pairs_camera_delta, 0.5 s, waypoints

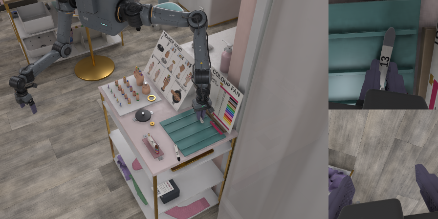R -836 -7 1971, 0 70 71, -86 -36 36, 94. L 199 39 1767, 0 70 72, 96 -19 19, 14. Base. Camera 2097, 0 -70 -71

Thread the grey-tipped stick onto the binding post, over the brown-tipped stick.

L: position x=-15 y=-1 z=-16 rotation rx=+0.0 ry=-8.5 rz=-8.6 grip=-14 | base forward=+0 left=+0 turn_left=+0.0
